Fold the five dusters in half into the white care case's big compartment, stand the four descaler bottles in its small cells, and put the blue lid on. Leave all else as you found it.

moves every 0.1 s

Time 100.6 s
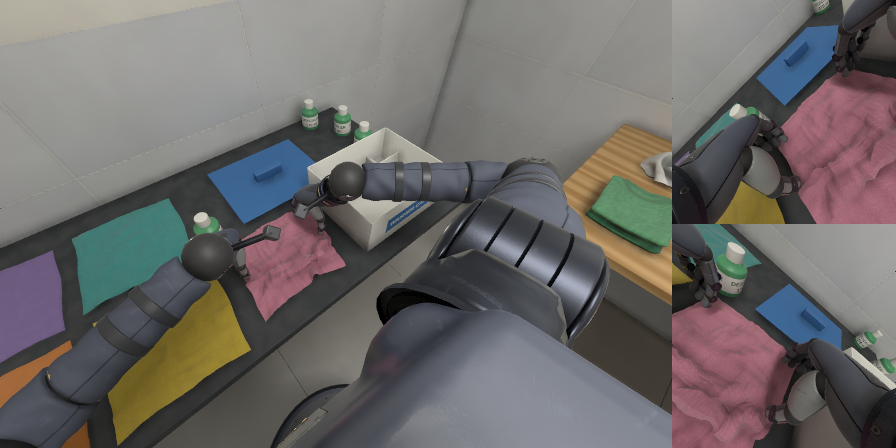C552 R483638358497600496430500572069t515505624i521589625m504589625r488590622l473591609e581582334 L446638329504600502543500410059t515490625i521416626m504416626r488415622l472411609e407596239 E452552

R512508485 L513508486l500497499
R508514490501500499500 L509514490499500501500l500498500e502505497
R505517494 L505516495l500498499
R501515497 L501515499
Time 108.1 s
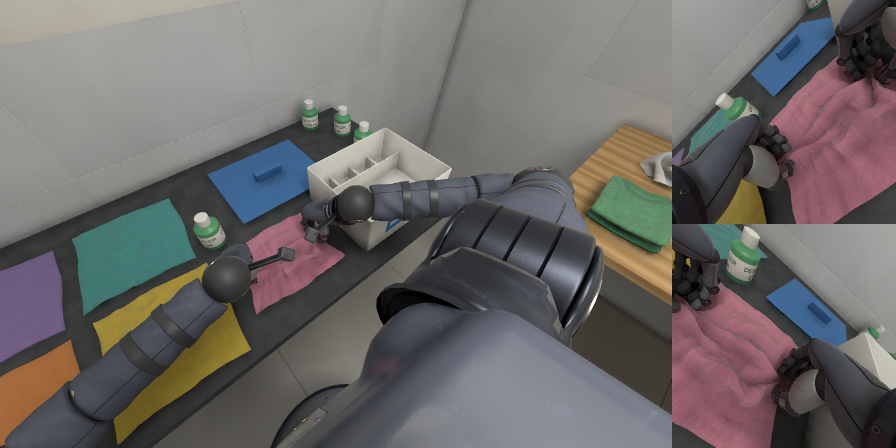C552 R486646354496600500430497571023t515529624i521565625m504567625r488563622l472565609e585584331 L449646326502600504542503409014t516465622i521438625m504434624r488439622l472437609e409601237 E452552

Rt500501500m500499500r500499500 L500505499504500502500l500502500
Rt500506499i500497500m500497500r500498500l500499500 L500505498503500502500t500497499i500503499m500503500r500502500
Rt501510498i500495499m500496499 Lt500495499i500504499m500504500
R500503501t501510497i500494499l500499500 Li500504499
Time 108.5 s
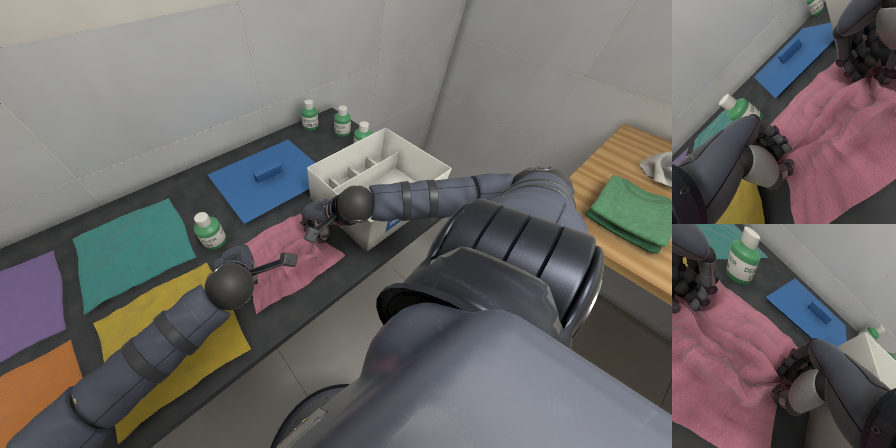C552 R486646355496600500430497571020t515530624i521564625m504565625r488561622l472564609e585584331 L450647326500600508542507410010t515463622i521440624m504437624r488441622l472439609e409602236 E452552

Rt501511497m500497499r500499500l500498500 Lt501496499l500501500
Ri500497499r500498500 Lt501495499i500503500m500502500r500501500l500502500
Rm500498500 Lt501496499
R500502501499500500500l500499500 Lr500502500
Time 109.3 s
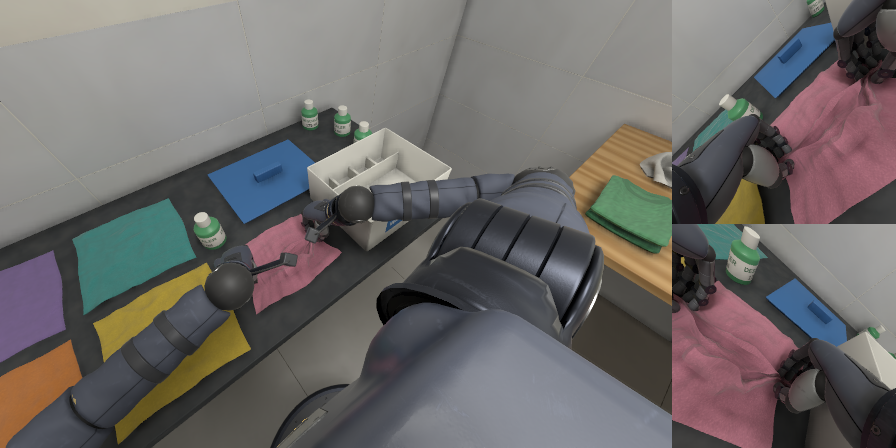C552 R486647355495600500430496571009t516537622i521559624m504563625r488559622l472561609e585584331 L450646326500600508542507410008t515464623i521441625m504439625r488444622l472442609e409602236 E452552

Rm500498500r500499500l500499500 Lt500496499i500503500m500501500
Rt500505499 L498504501t501494499i500505499m500502500
Rm500497500 Lt501493498l500501500
R500504501i500498500 Lm500502499r500501500
Rr500499500 Lt500493498i500504498m500502499l500502500
Rt500506498m501497499l500499500
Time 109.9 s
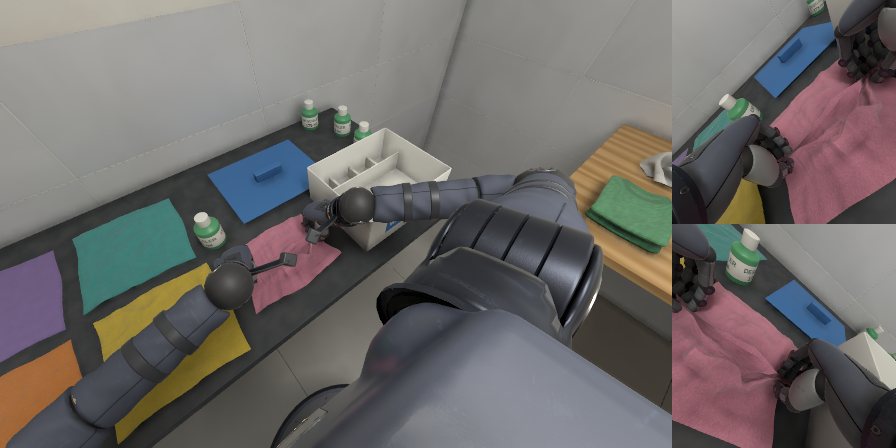C552 R486646355494600501430495571009t516537623i521559624m504563625r488558622l472560609e585584331 L449647326500600508542507410005t516462622i521443625m504441624r488444622l472443609e409602236 E452552

Ri500498499r500499500 Lm500501500r500501500
Rt500508498i500497499m500496499r500499500 Lt500493498i499504499m500501500
R500503500t500509498m500496499 L499503501t501491498i499505499
hold
R500502501t500509497i500497499m500495499r500499500 Lt501491497m500502499
Rl501499500 L499503501t501490497i500506498m500503500r500501500l500501500
Rt500509497i500496499r500498500
hold
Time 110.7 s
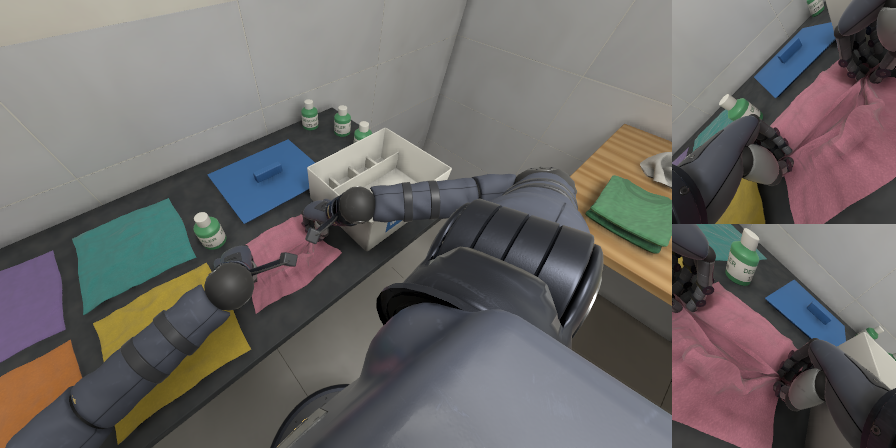C552 R486646355494600501430496571006t517539623i521557624m503562625r488556622l473558609e585584331 L450646326500600508542507410002t516460623i521443625m504443625r488446622l472445609e409602236 E452552

Rl500499500 Li500507498r500501500l501501500
Rm501494498 Lm500503499r500501500
hold
Lt501489497r500501500l500501500
R500501500 L499502500i499507498
R500499500 L499500500t501489496m500503499r500501500
R500498500 L499499501t501489496i499508498m501504499r500502500l500501500
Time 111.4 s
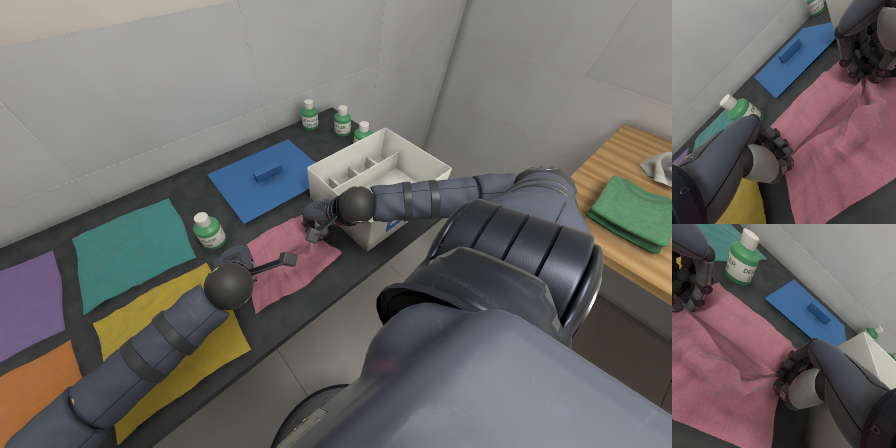C552 R486646354494600500430496571003t517540622i521557624m504559624r488556622l473557609e585583330 L450646325500600508542507410000t516459623i521444625m504443625r488448622l473446609e409602236 E452552

R500496500t499508497m500497499 L499497501i500508497
R500494500i499496499r500499500l500499500 L500495500i500508497l500501500
R500493500 L500493499m500503499l500501500
R500492500 L500492500
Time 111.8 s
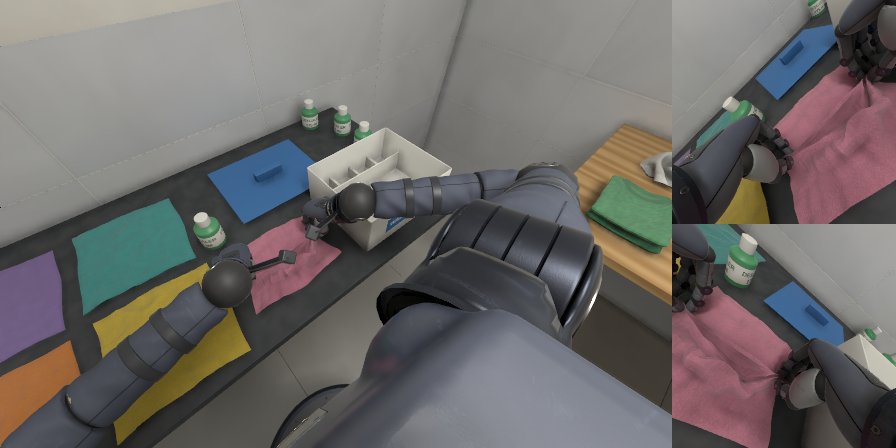C552 R486644354494600500430496571002t517541622i521558625m504558624r488555622l472557609e586582331 L449644325500600508542507410000t516458623i521445625m505445625r488450622l472447609e409601236 E452552

R500491500i500495498m500498500 L500491500
R500489500 L500489500
R500487500 L500487500t500490496
R500486499 L500485500
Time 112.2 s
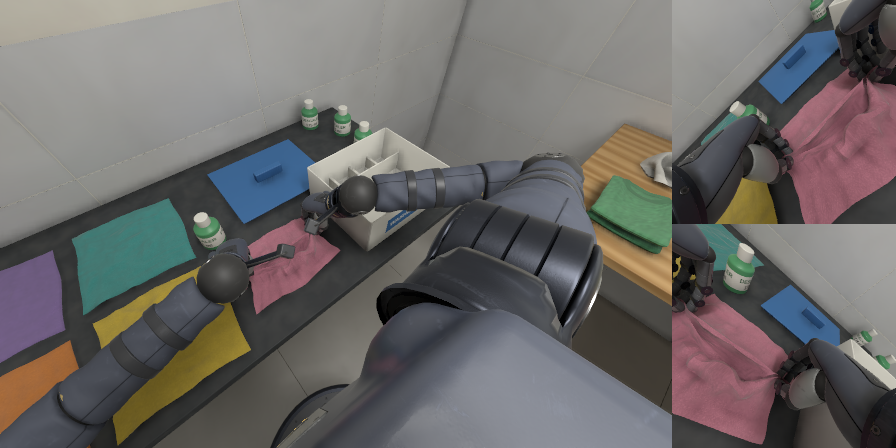C552 R486639354494600500430496571001t517541622i521558624m504557625r488555622l472557609e586578332 L449639325500600508542507410000t516458623i521445625m504446625r488450622l472448609e408600237 E452552

R500486500i500494499 L500486500
R500488500 L500488500
R500491500t500507498 L500491500
R500495500t500508498m500498499r500499500l500499500 L500495499
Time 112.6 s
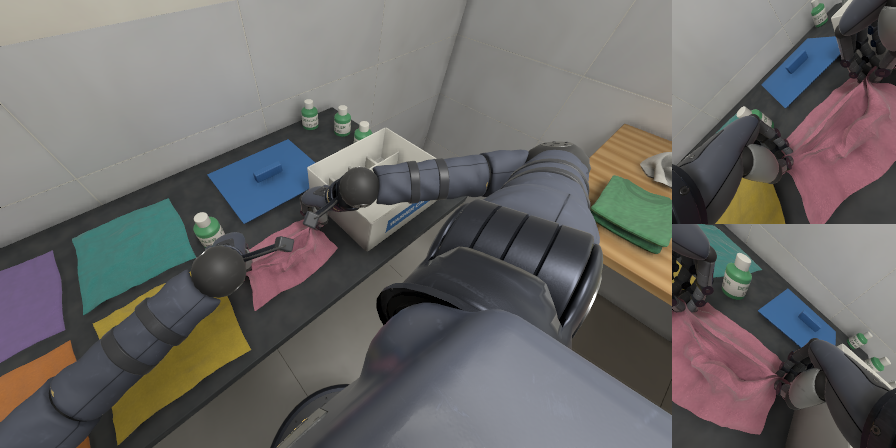C552 R486634354494600500430496571001t517541622i521557625m504557625r488555622l472557609e586574334 L450634326500600508542507410000t516458623i521445625m504446625r488450622l472448609e407598238 E452552

Rm500497499
Ri500493497r500498500l500498500
Rt500509497 L500500500
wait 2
R500495500i499492498 L500495500
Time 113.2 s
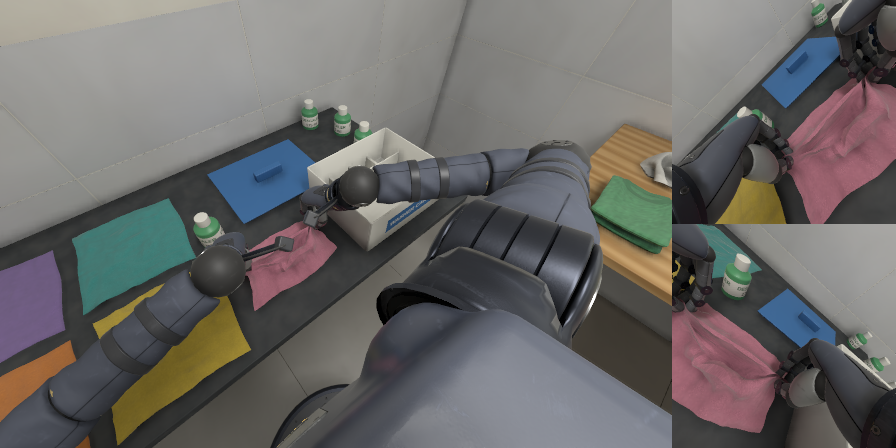C552 R486634354494600500430496571001t517542623i522558625m504557625r488553622l472554609e586574334 L450634325500600508542507410000t516458623i521445625m504446625r488450622l472448609e407598238 E452552

R500490500 L500490500e497493503
R500484500 L499484500
R500480499m500496499r500499499 L499480499
R500474500l500499500 L500474499
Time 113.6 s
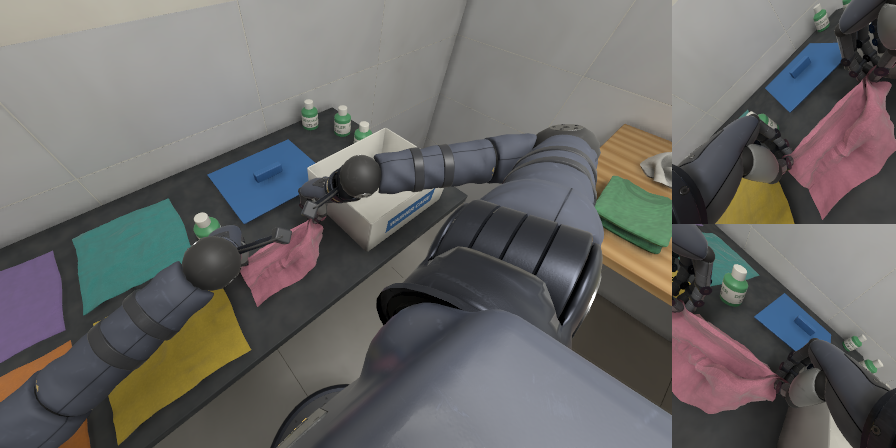C552 R486628354494600500430496571001t517541623i521558626m504557625r488553622l472554609e586568336 L449628325500600508542507410000t516458623i521445625m504446625r488450622l472448609e406595239 E452552

R500470500i499492497e500473506 L499469500500499500500
R498468501502497500500t500510497e501487501 L499468499499498501500
R497468502503494500500 L499468499500497502500
R496469504504492500500 L499469499500496503500
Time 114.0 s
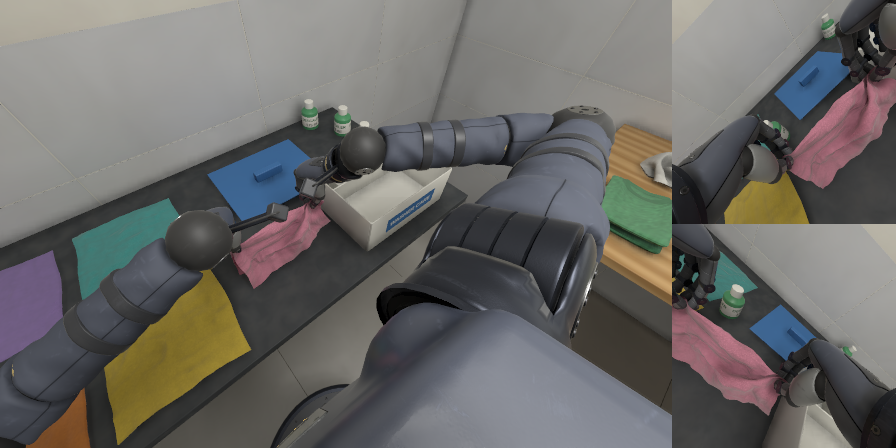C552 R485613355494600503426494567000t517542623i520558626m503556625r488552621l472553609e587561337 L449613325498600508545508411000t516458623i521445625m504446625r488450622l472448609e406589243 E452552

R495472506504490500500t500510496i500491497m501496498r500499500 L498472499500495503500e501483513
R492475507504489500500l500499500 L498475500500494503500e502482513
R491478507503489501500 L498477500500493503500e501479513
R490479508503489501500 L498479501500493502500e499473513
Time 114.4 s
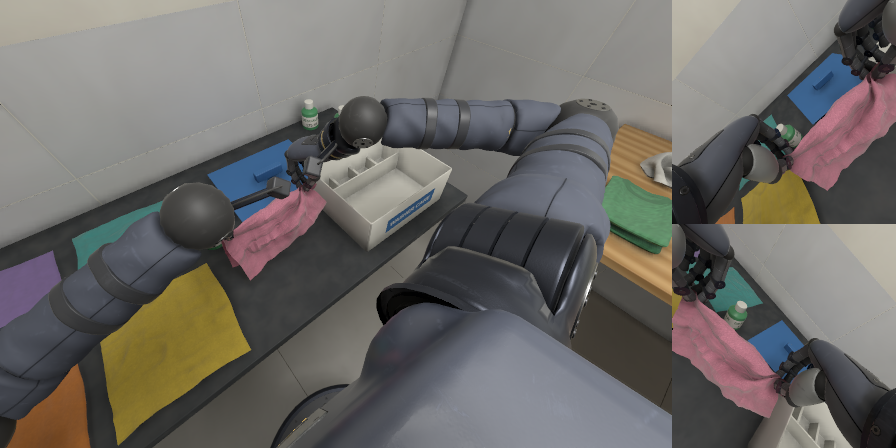C552 R482603358493599507416490554000t517542623i521558626m504555625r488551621l472553609e587559338 L448602325493599508553510416000t516458623i521445625m504446625r488450622l472448609e406582248 E452552

R489480510502488501500 L498480502500493502500e498472512
R487480512502488501500 L496481504500493502500e499471511
R485482513502489501500 L495482505500492502500e500471510
R482483514502489501500m500497499 L494482506500492502500e502471510
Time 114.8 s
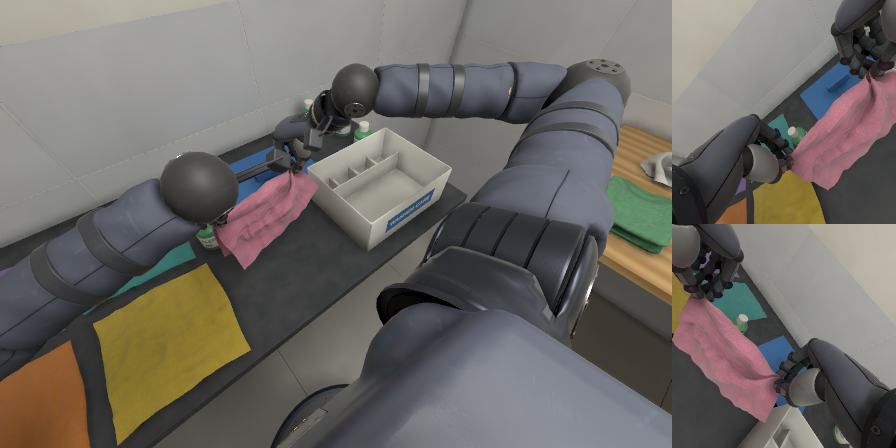C552 R476595363490599509409488539000t517542623i521558626m504555625r488551621l472552609e583548341 L446595327489599507561512422000t516458623i521445625m504446625r488450622l472448609e406570253 E452552

R481483516501488501500 L493483508500492502500e501471508
R479484517501488501500 L492484509500492501500e503471508
R478485518501489502500 L492485510501491501500e505472508
R477487519501490502500 L491487511501491501500e504472506
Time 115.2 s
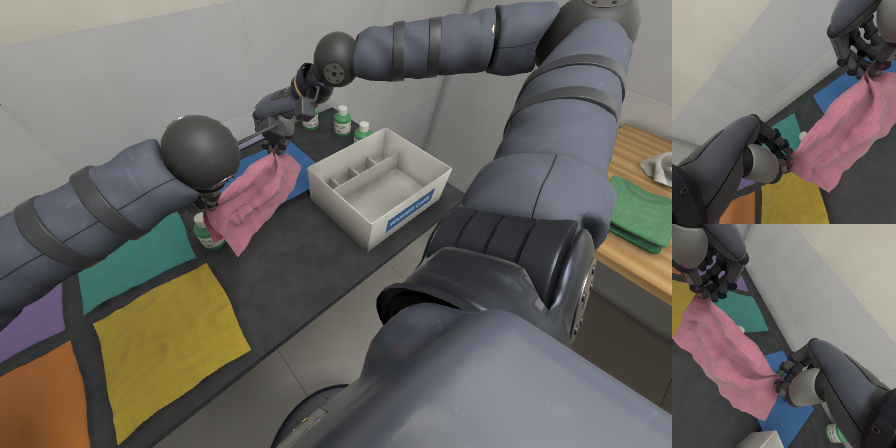C552 R467588371488599509404486522000t517542623i521558626m504555625r488551621l472552609e574531344 L443588331486599506571514430000t516458623i521445625m504446625r488450622l472448609e407557257 E452552

R477489519501490501500 L490489511501492501500e505474506
R476491519501490501500e484491507 L490490512501492501500e507477505
R475492520500490501500e472496512 L490492512501492501500e509478506
R475495520500490501500 L490495512500492501500e510480506
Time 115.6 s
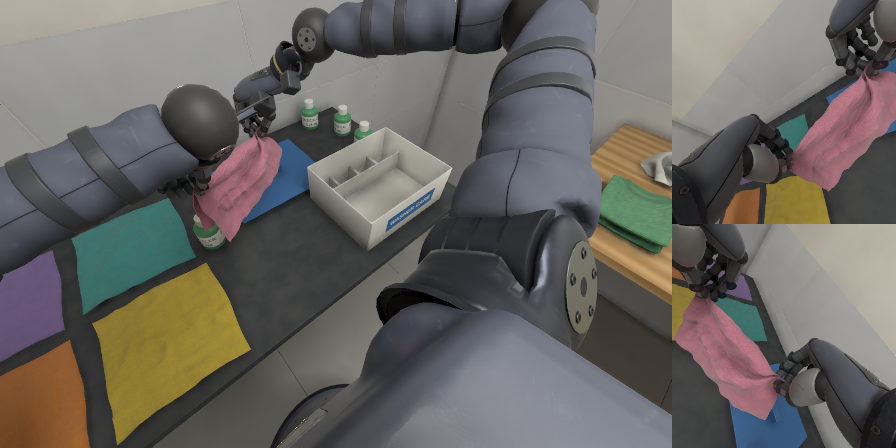C552 R456584379485599507401485508000t517542623i521558626m504555625r488551621l472552609e562527349 L438584336484599505578515440000t516458623i521445625m504446625r488450622l472448609e410547259 E452552

R475495520500490501500 L490495513501492501500e510480505
R479497517500492501500 L491497511501493500500e510487506
R482497514500493501500 L493497509501494500500e508491504
R487498510500495501500 L495499507500496500500e507496504
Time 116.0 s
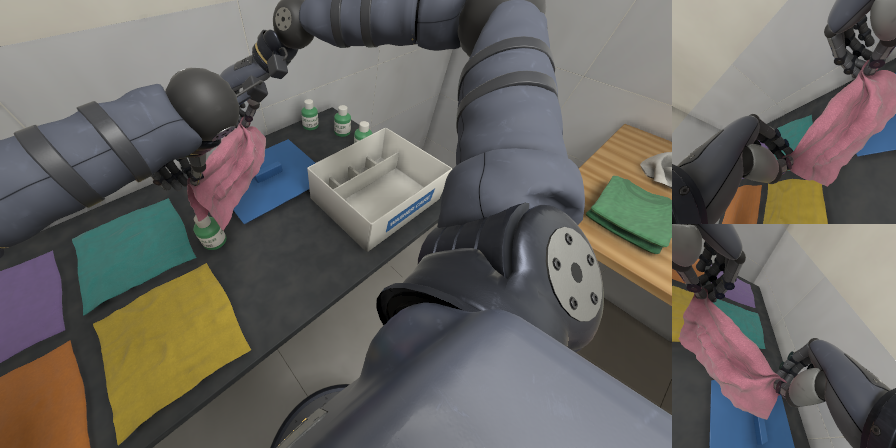C552 R447583386483599505401484496000t517542623i521558626m504555625r488551621l472552609e551528353 L435583341484599504584516448000t516458623i521445625m504446625r488450622l472448609e414541261 E452552

R491500507500497500500 L496499505500497501500e505497502
R495499504 Le502500501
R499500501500499500500
R500499500
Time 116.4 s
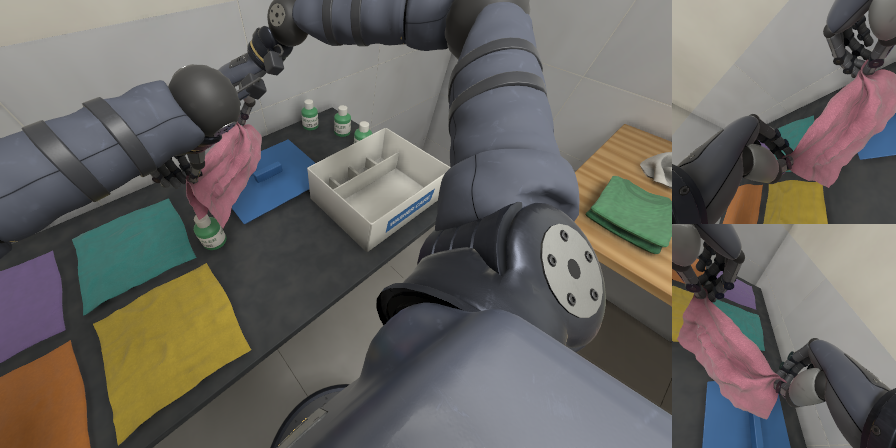C552 R446583388483599504402484494000t517542623i521558626m504555625r488551621l472552609e547529354 L434583342483598504585517449000t516458623i521445625m504446625r488450622l472448609e415541262 E452552

hold
hold
hold
hold
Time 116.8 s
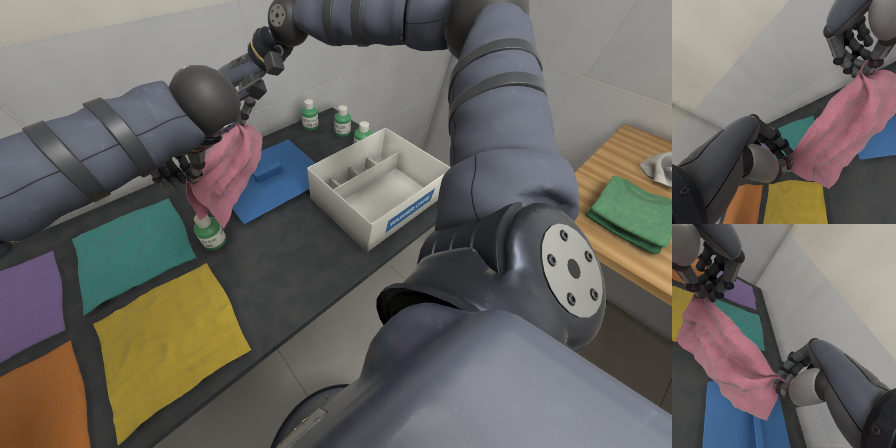C552 R446583388483599504402484494000t517542623i521558626m504555625r488551621l472552609e547529354 L434583342483598504585517449000t516458623i521445625m504446625r488450622l472448609e415541262 E452552

hold
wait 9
B500500499
B500500493
B500500482
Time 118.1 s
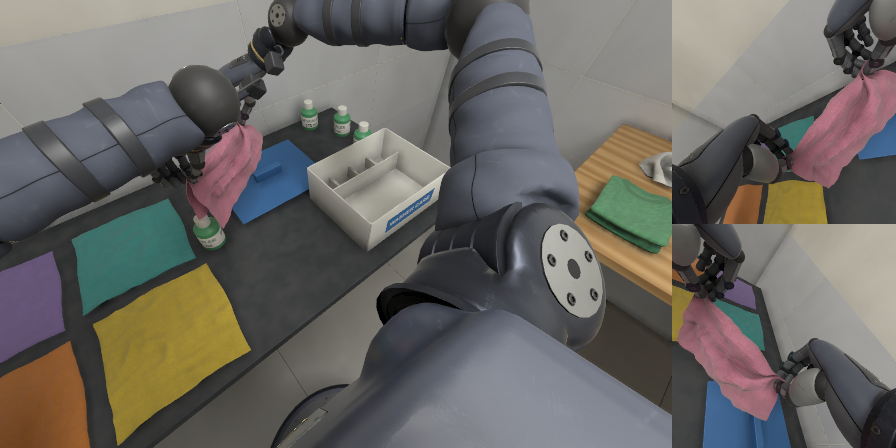C552 R446583388483599504402484494000t517542623i521558626m504555625r488551621l472552609e547529354 L434583342483598504585517449000t516458623i521445625m504446625r488450622l472448609e415541262 E452552

B500500468
R503500501 L502500501 B500500455
L503500501500500500500 B500500444
R503499501 B500500436
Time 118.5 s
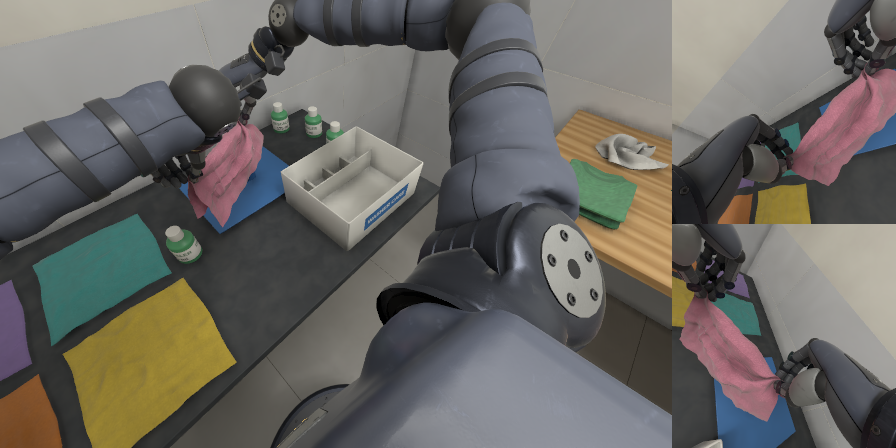C552 R446583388484599504401484494000t517542623i521558626m504555625r488551621l472552609e550529353 L434583342483598504585517449000t516458623i521445625m504446625r488450622l472448609e417541264 E452552

B500500429
R501499500 B500500425
L501499500 B500500423
L501499500 B500500423
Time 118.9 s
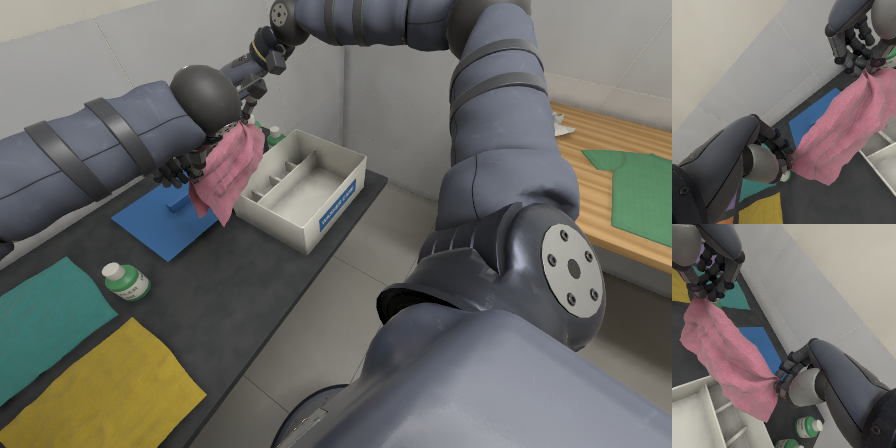C552 R446583388483599504402484494000t517542623i521558626m504555625r488551621l472552609e547529354 L435583342483598504585516449000t516458623i521445625m504446625r488450622l472448609e416541262 E452552

B500500425
B500500430
B500500438
B500500447
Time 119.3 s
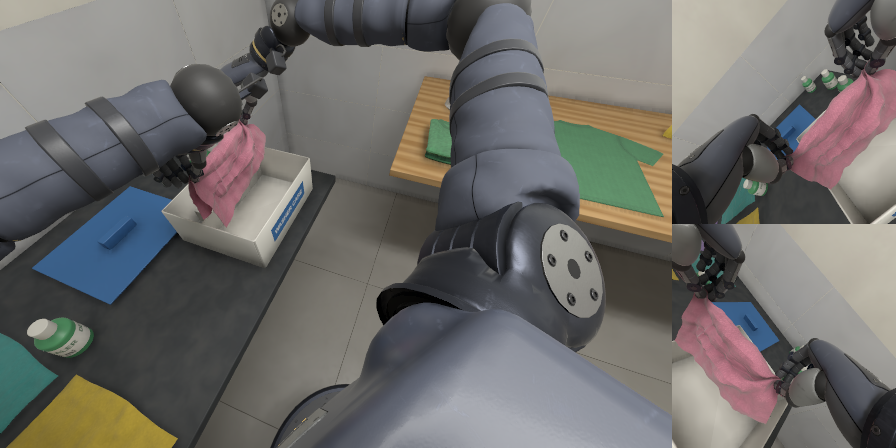C552 R446583388483598504402483494000t517542623i521558626m504555625r488551621l472552609e547529354 L435583342483598504585517449000t516458623i521445625m504446625r488450622l472448609e415541262 E452552

R498500499 L498500498 B500500458
R498500499 B500500470
B500500483
R497499498 L498500499
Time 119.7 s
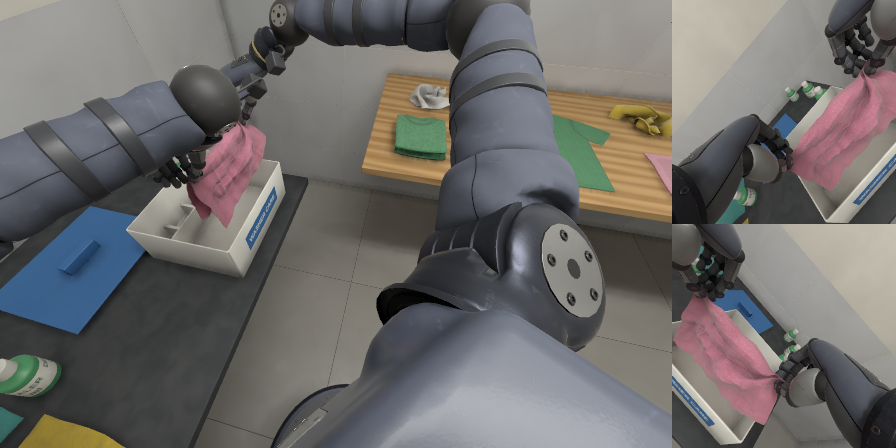C552 R446583388483598504402483494000t517541623i521558626m504555625r488551621l472552609e547529354 L434583342483598504585517449000t516458623i521445625m504446625r488450622l472448609e415541262 E452552

hold
hold
R500500500
hold
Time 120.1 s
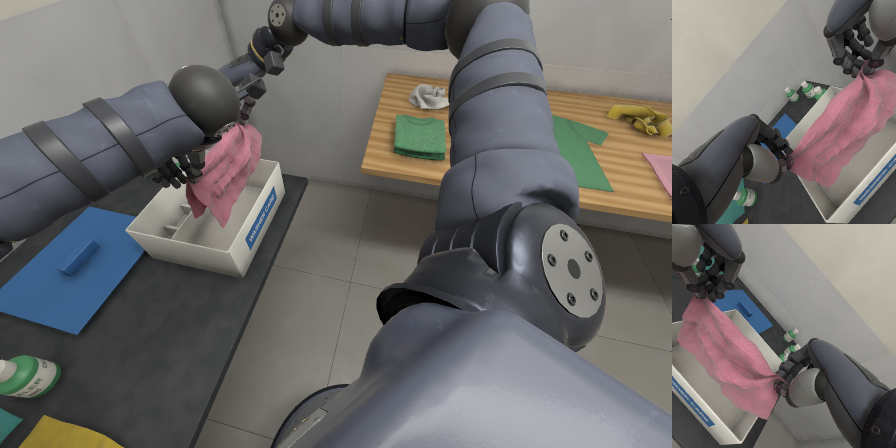C552 R446583388483599504402484494000t517541623i521558626m504555625r488551621l472552609e547529354 L434583342483598504585517449000t516458623i521445625m504446625r488450622l472448609e415541262 E452552

hold
hold
L499500499
hold
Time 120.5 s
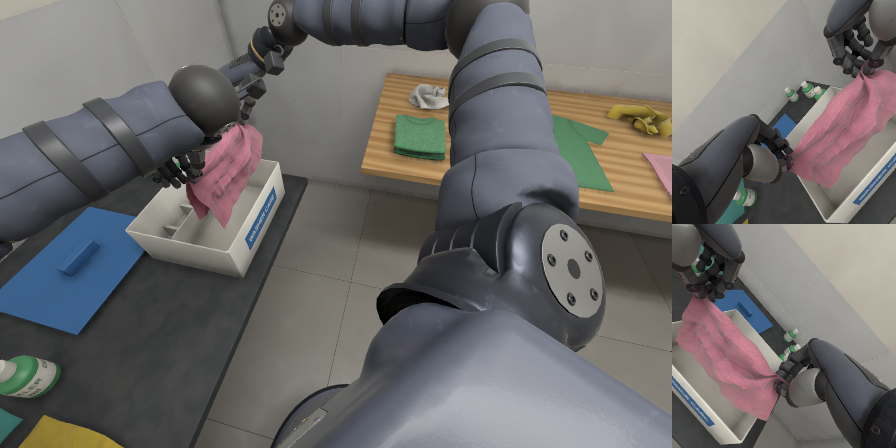C552 R446583388483599504402484494000t517541623i521558626m504555625r488551621l472552609e547529354 L434583342483598504585517449000t516458623i521445625m504446625r488450622l472448609e415541262 E452552

hold
hold
hold
hold
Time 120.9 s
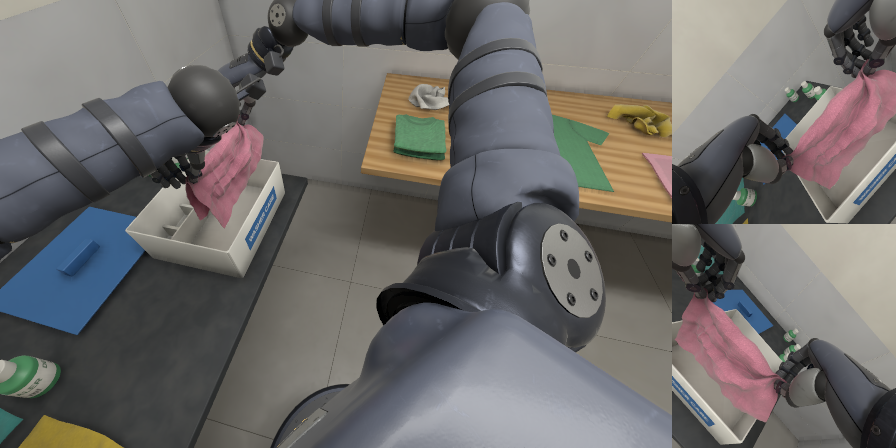C552 R446583388483599504402484494000t517541623i521558626m504555625r488551621l472552609e547529354 L434583342483598504585517449000t516458623i521445625m504446625r488450622l472448609e415541262 E452552

E503500
E520499
E549497
E581495
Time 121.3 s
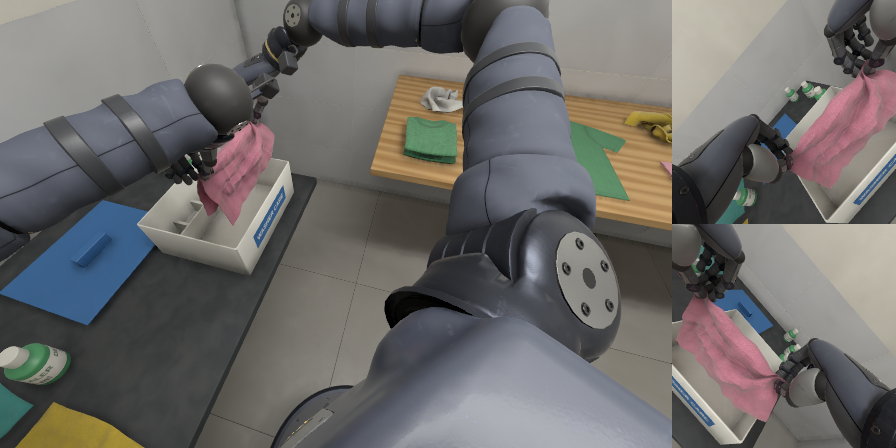C552 R452583390484599505401484498000t517541623i521558626m504555625r488551621l472552609e552529352 L439583344483598504583517446000t516458623i521445625m504446625r488450622l472448609e416541265 E454552

E603494
E605494
E586495
hold
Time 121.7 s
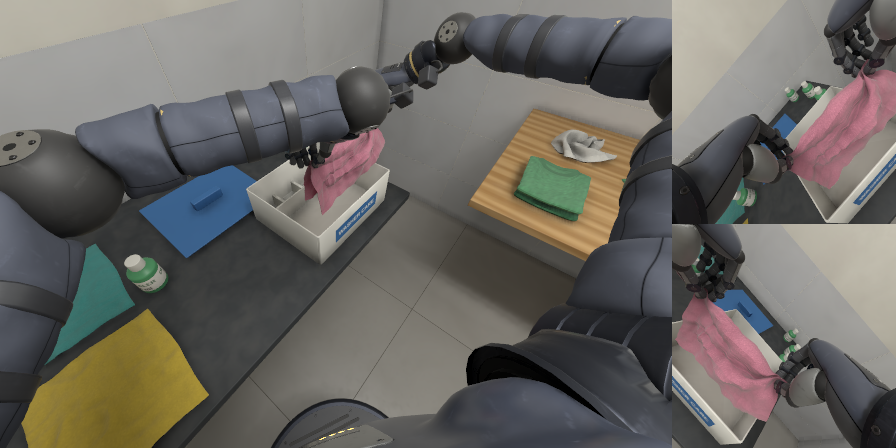C550 R526584394487599512410484541000t517541623i521558626m504555625r488551621l472552609e599530316 L494584359487598511551517415000t516458623i521445625m504446625r488450622l472448609e440542297 E480550

hold
hold
hold
hold
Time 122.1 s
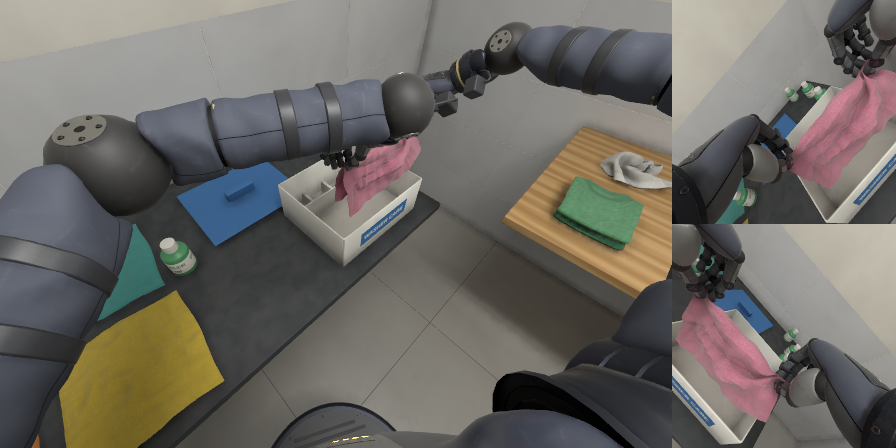C550 R540584391488599513414484549000t517541623i521558626m504555625r488551621l472552609e606530307 L505584359488598512543517411000t516458623i521445625m504446625r488450622l472448609e446542302 E485550

hold
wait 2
R500500498 L500500498 B502500500
R501500495 L501500495 B504500500
R502500493 L502500493 B507500500
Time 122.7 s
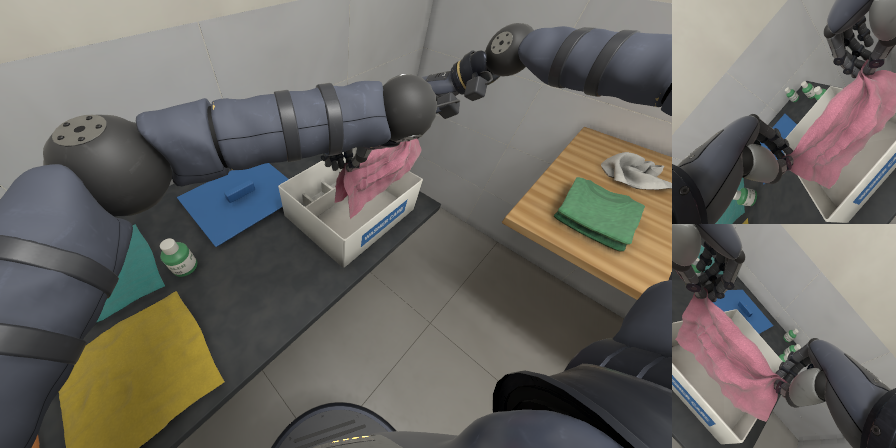C550 R540584390488599513414484549000t517541623i521558626m504555625r488551621l472552609e607530307 L506584357488598513543517411000t516458623i521445625m504446625r488450622l472448609e446542302 E485550

R502500492 L502500492 B509500500
R502500490 L502500490 B511500500
R503500488 L502500488 B512500500
R504499487 L503500486 B514500500
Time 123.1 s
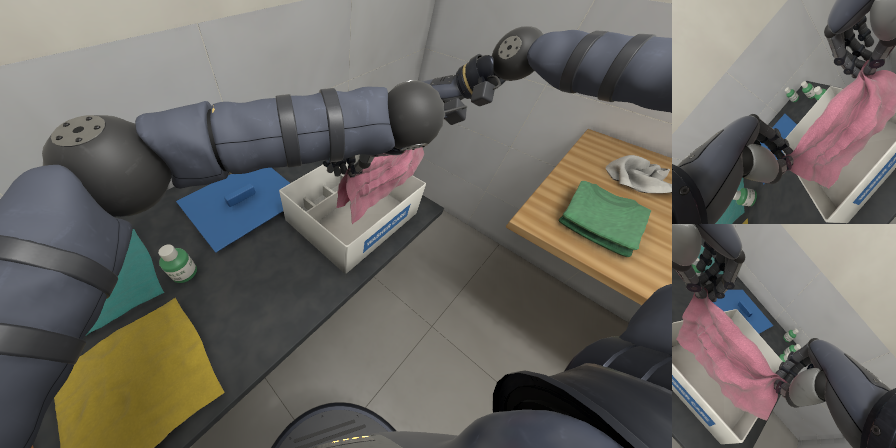C550 R541584385488598513414484549000t517541623i521558626m504555625r488551621l472552609e610530303 L507584353488598513543517411000t516458623i521445625m504446625r488450622l472448609e446542301 E485550

R504499485 L504500485 B515500500
R504500485 L504500485 B516500500
R504501485 L504500485 B515500500
R503500486 L504500485 B515500500
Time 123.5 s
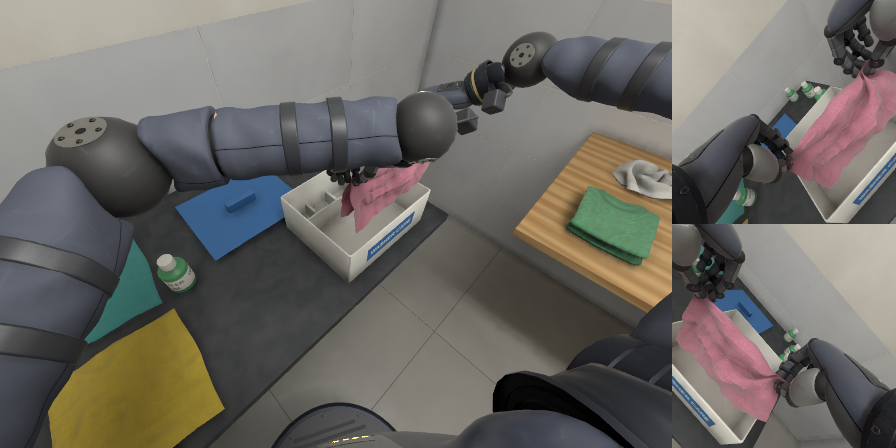C550 R543584378488598513414484549000t517541623i521558626m504555625r488551621l472552609e615530298 L508584346488598513543517411000t516458623i521445625m504446625r488450622l472448609e446542301 E485550

R504499486 L504500486 B515500500
R503499487 L503499487 B514500500
R503500489 L502500489e502498500 B512500500
R502500490 L502500490e503498500 B510500500
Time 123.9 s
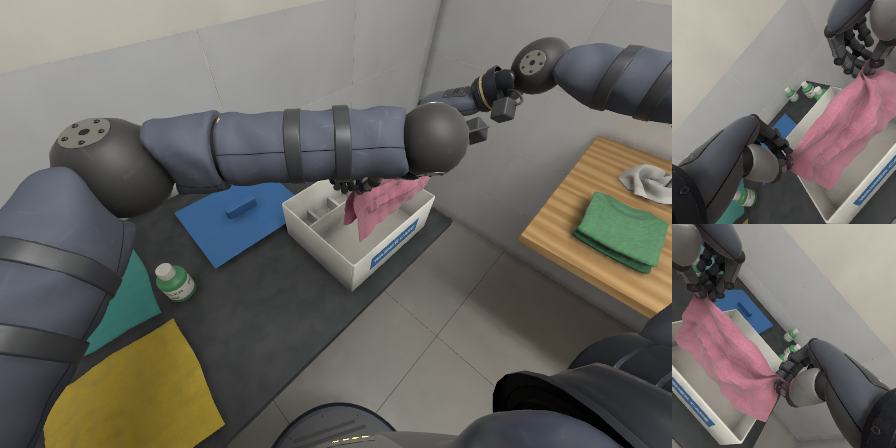C550 R545584373488599513414484549000t517541623i521558626m504555625r488551621l472552609e618532294 L510584341488598513543517411000t516458623i521445625m504446625r488450622l472448609e447543301 E485550

R502499492 L502500491e503499500 B508500500
R501499494 L502499494e502500500 B505500500
R501499497 L501499497e502500500
Le501500500
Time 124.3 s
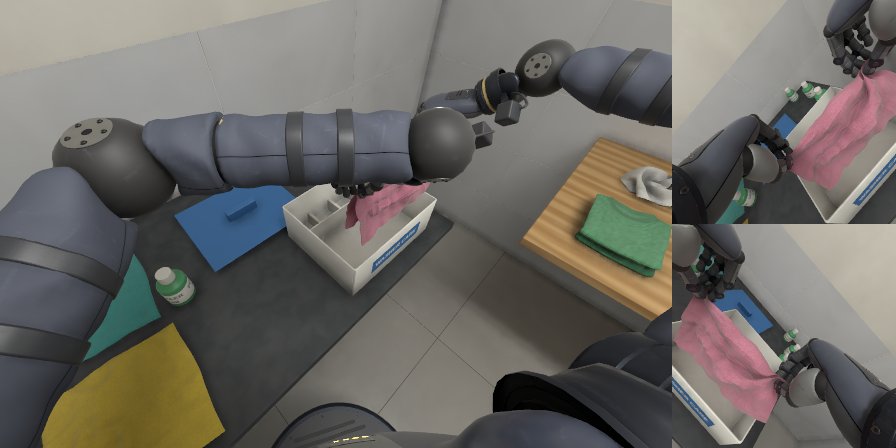C550 R545584372488599513414484549000t517541623i521558626m504555625r488551621l472552609e620532293 L510584339488598512543517411000t516458623i521445625m504446625r488450622l472448609e447542302 E485550

hold
hold
R500500500 L499500500
hold
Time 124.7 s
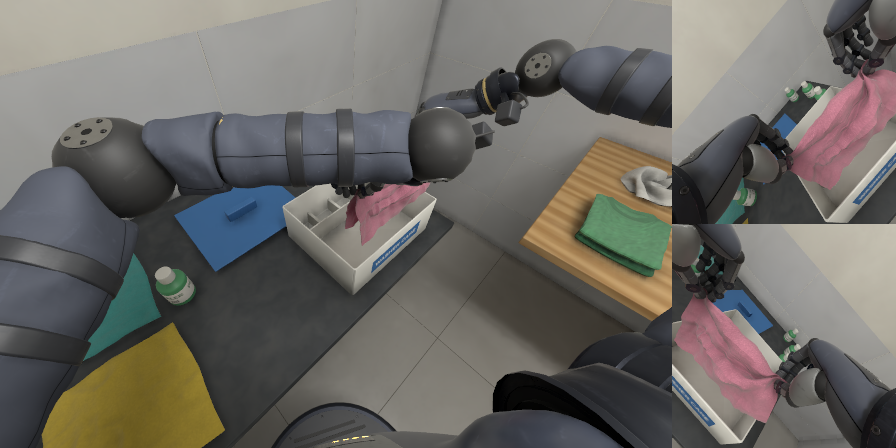C550 R545584372488599513414484549000t517541623i521558626m504555625r488551621l472552609e620533293 L510584339488598512543517411000t516458623i521445625m504446625r488450622l472448609e447542302 E485550

hold
hold
hold
hold
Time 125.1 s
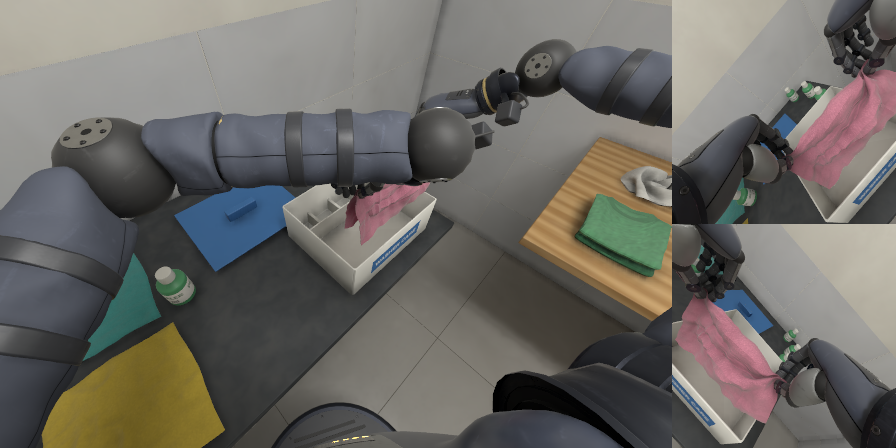C550 R545584372488599513414484549000t517541623i521558626m504555625r488551621l472552609e620533293 L510584339488598512543517411000t516458623i521445625m504446625r488450622l472448609e447542302 E485550

hold
R500502500 L500502500
R500508500e500508500 L500508500e500508500
R500515500e500516500 L500515499e500516500
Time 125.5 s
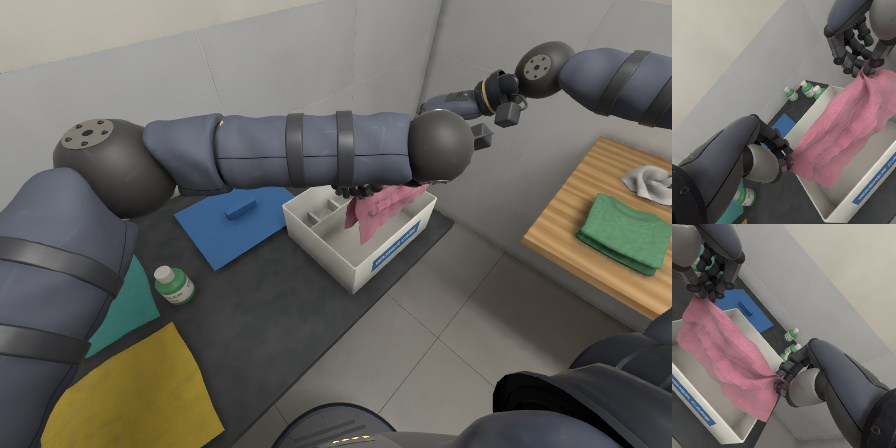C550 R545584372488598513414484549000t517541623i521558626m504555625r488551621l472552609e620533293 L510585340488598513543517411000t516458623i521445625m504446625r488450622l472448609e447543302 E485550

R500522500e500521500 L500522500e500522500
R500526500e500522500 L500526500e500524500
R500526500e500523500 L500526500e500524500
R499523500e500523500 L499524499e500523500
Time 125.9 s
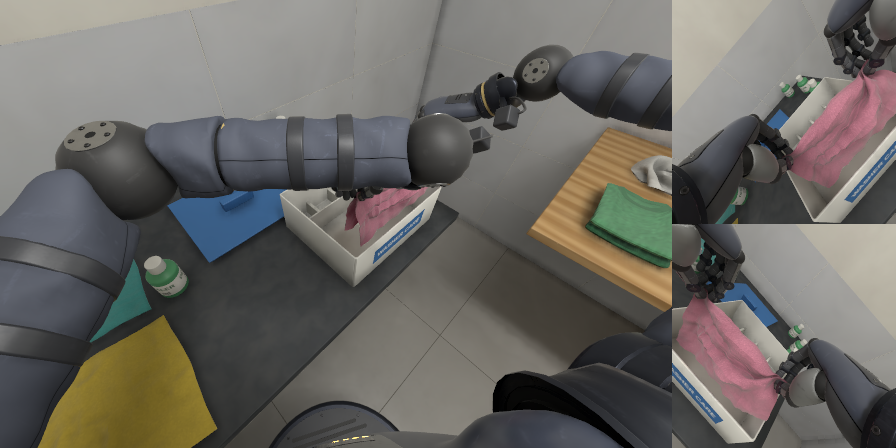C550 R545586372488599513414484549000t517541623i521558626m504555625r488551621l472552609e620532293 L510586339488598512543517411000t516458623i521445625m504446625r488450622l472448609e447542302 E485550

R499522500e500523500 L499522499e500523500
R500523499e500523500 L499523500e500523500
R500523500e500523500 L500522500e500523500
R500522500e500523500 L500522500e500522500
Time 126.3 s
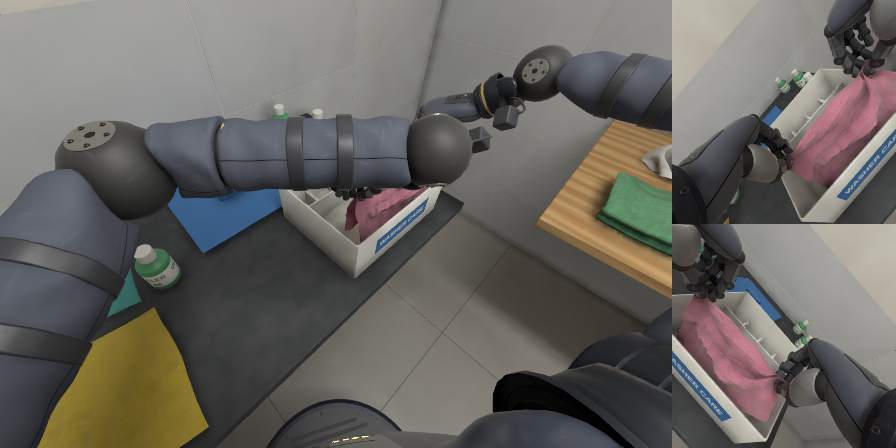C550 R545586372488599513414484549000t517541623i521558626m504555625r488551621l472552609e620532293 L510586339488598512543517411000t516458623i521445625m504446625r488450622l472448609e447542302 E485550

R500518500e500522500 L500519500e500521500
R500512500e500518499 L500513500e500516500
R500505500
hold
